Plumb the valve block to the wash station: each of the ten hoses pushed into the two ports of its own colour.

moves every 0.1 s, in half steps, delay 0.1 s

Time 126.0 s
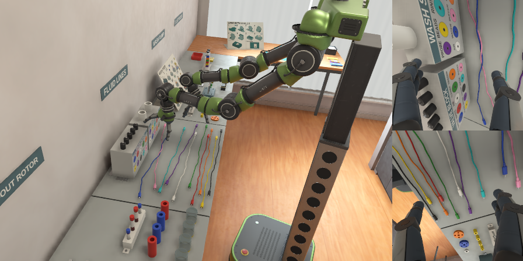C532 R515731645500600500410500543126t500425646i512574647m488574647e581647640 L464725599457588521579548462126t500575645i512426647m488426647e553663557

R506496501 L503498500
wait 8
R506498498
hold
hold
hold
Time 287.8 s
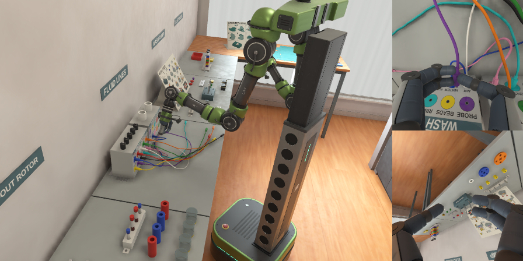C532 R606706735460588526424484436047t500467630i512532631m488531630e657695647 L473740613495599516466513407002t500508625i512489630m488488630e558695585

hold
L493498498
hold
hold
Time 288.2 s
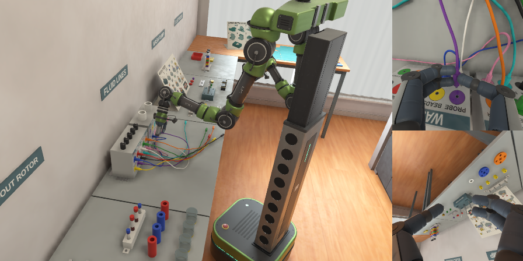C532 R606706735460588526424484436047t500467630i512532631m488531630e657695647 L467740610494599515479514403002t500508625i512489630m488488630e554693586

hold
L486498501
L468498502
L461498503
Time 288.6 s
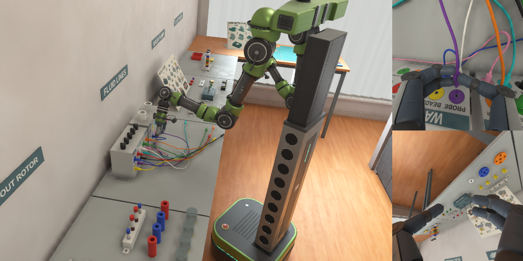C532 R606706735460588526424484436047t500467630i512532631m488531630e657695647 L466740610493599515479514403002t500508625i512489630m488488630e553693587

L464498503
L471498502
L474498503500498500500
L474498503500498497500
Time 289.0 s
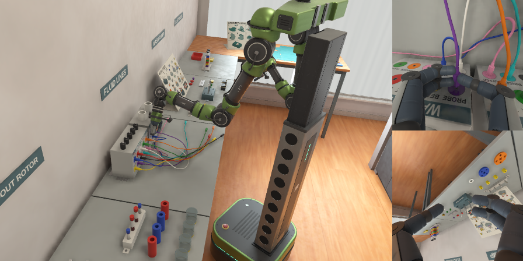C532 R606706735460588526424484436047t500467630i512532631m488531630e657695647 L460740611494599515479514403002t500508625i512489630m488488630e548692588

L470496504500498497500
L464494506500498497500
L459496507500498497500
L459496507
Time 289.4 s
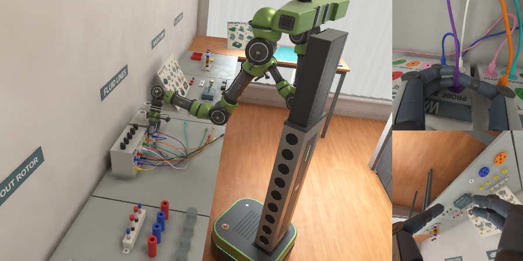C532 R607706735460588526424484436047t500467630i512532631m488531630e657695647 L458740611496599515480514403002t500508625i512489630m488488630e544690589

L470496504
L481496502
L490496500501500504500
L499496498501500507500
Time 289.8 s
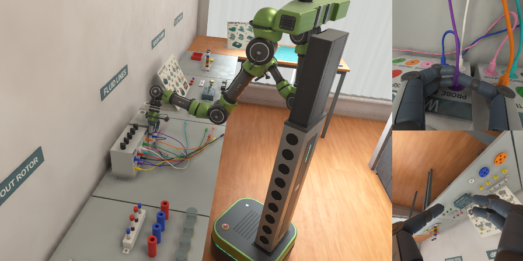C532 R607706735460588526424484436047t500467630i512532631m488531630e657695647 L457740611497599515480514403002t500508625i512489631m488488630e542689590

L504496499
L504496499501500504500
L504496499
hold
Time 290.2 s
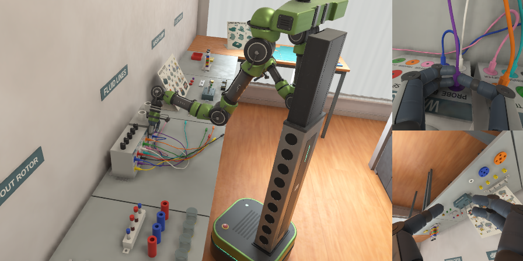C532 R605706735460588526424484437047t500467630i512532631m488531630e657695647 L457740611494599515479514403002t500508625i512489631m488488630e545690589

hold
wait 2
Lt500488492i500513492m500513492
Lt500499500i500503497m500503497
Lt500508504i500495500m500496500
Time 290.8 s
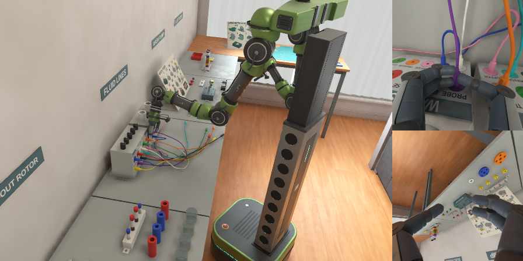C532 R606706735460588526424484436047t500467630i512532631m488531630e657695647 L457740611494599516479514403002t500508625i512489631m488488630e545691589

Lt500510504i500494500m500495500
Lt500510504i500494500m500495500
L502500499t500505502i500497500
Lt500501500m500499500
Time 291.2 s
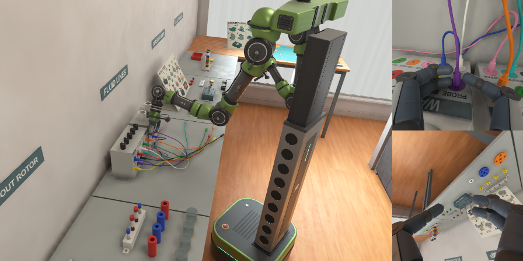C532 R606706735460588526424484436047t500467630i512532631m488531630e657695647 L458740611494599516479514403017t500518630i512483631m488484630e545691589

L502496499
L506482498500502500500
L514468499500504500500
L530460502498516501500
L544458514497530502500
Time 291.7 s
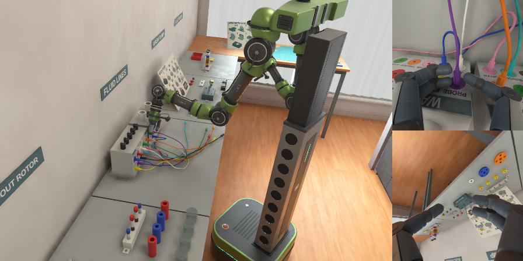C532 R606706735460588526424484436047t500467630i512532631m488531630e657695647 L458739611494599516479514403018t500518629i512483631m488483630e546691589

L550460550494548502500
L547464591495562504500
L538470625495568504500
L532474646495570504500
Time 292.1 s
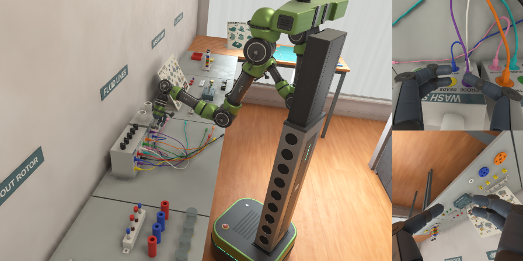C532 R606706735460588526424484436047t500467630i512532631m488531630e657695647 L465732617496599514459511410018t500518629i512483631m488483630e551692589

L528480657497570505500
L529484661497572505500
L531492664498574507500
L531500664499576508500
